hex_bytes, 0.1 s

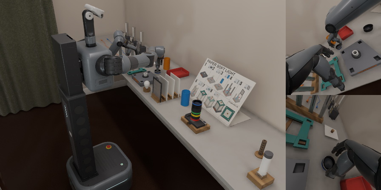R 124 856 1906, 1 100 0, 6 0 100, 61, tips 17 8 124, 27 86 125, 6 86 125, -13 40 66. L -85 732 1813, 0 100 0, -84 0 -54, 96, tips 17 13 122, 29 -106 123, 6 -107 125, -18 -107 121. Base. Camera 902, 0 51 86, 100 0 0

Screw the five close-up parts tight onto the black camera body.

808800840800800800600800800800800800800800800800800800800800800800800800800000800800800800800800800800800800800800800800800
